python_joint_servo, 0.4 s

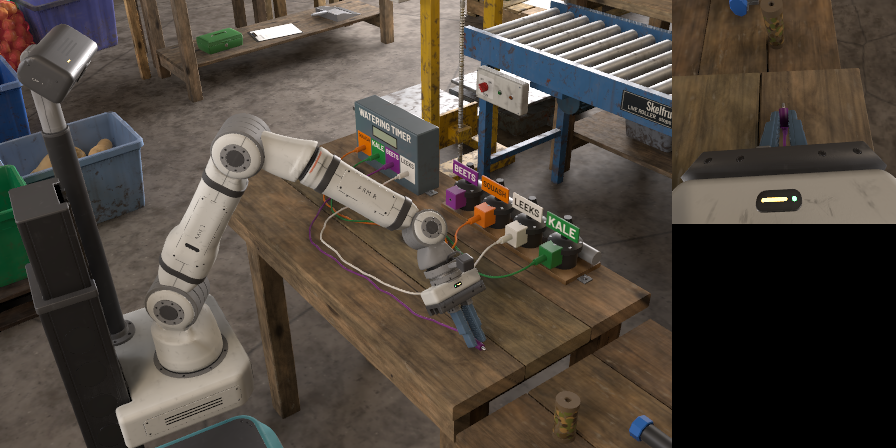R joints 34 23 101 -47 37 79, 514 -431 864, 11 -61 -78, -98 -18 0, 12. Torso joints 289. Base. Camera -128 -1329 1834, 33 77 -54, 90 -43 -7
arm.servo_j([0.601, 0.400, 1.757, -0.825, 0.647, 1.382])
arm.gripper.move(0.012)
torso.move(0.289)
base.move(0.000, 0.000, 0.000)

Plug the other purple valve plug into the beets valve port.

arm.servo_j([0.512, 0.261, 1.806, -0.683, 0.611, 1.098])
arm.gripper.move(0.000)
